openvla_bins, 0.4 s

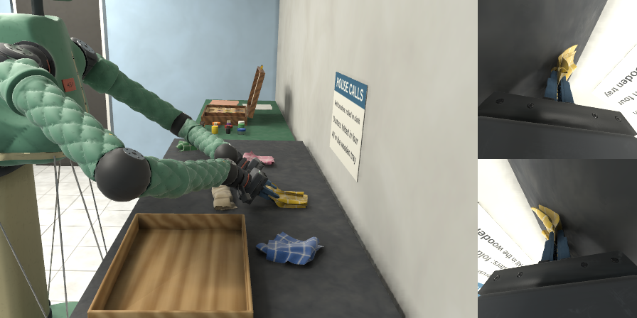R 123 132 1472, 81 44 39, -55 80 25, 4. L 122 108 1553, 81 58 -8, 55 -80 -24, 4. Base. Camera 1431, 2 -96 -29

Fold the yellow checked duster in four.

127 127 128 128 126 129 41 127 127 127 128 128 127 44 128 128 128
